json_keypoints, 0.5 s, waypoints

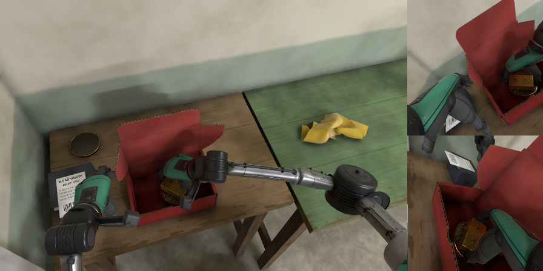R 623 -83 40, 2 0 -100, 95 31 2, 70, tips 14 4 124, 23 89 125, 7 89 125, -10 43 56, -22 41 51. L 658 74 141, 9 -25 -96, -84 50 -21, 96, tips 15 12 123, 21 -106 124, 4 -106 125, -13 -107 122, -28 -104 102. Base. Camera 306 136 851, 40 -40 -82, -67 -75 4
{"right": {"points": [621.1, -83.5, 159.9, 580.4, -97.1, 39.2, 665.7, -69.4, 40.7], "thumb": [14.4, 4.4, 124.2], "index": [23.3, 89.1, 125.1], "middle": [6.7, 89.1, 124.6], "ring": [-10.1, 42.6, 56.1], "little": [-21.6, 41.4, 51.0]}, "left": {"points": [646.7, 104.0, 256.6, 609.2, 103.1, 128.7, 706.7, 45.2, 153.2], "thumb": [15.0, 12.1, 123.1], "index": [20.9, -105.9, 124.0], "middle": [4.0, -106.2, 125.3], "ring": [-12.5, -106.9, 121.5], "little": [-28.1, -104.4, 102.2]}, "base": [0.0, 0.0, 0.000]}

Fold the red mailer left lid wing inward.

{"right": {"points": [621.7, -84.3, 150.0, 586.5, -96.0, 30.0, 657.6, -73.0, 30.1], "thumb": [17.4, 27.4, 123.2], "index": [22.8, 79.6, 125.3], "middle": [6.0, 79.5, 124.4], "ring": [-10.4, 42.1, 55.9], "little": [-21.2, 41.4, 50.9]}, "left": {"points": [624.1, 33.1, 254.7, 583.2, 21.4, 128.4, 687.4, -23.8, 152.1], "thumb": [15.0, 12.0, 123.1], "index": [22.2, -105.7, 124.1]}, "base": [0.0, 0.1, 0.000]}
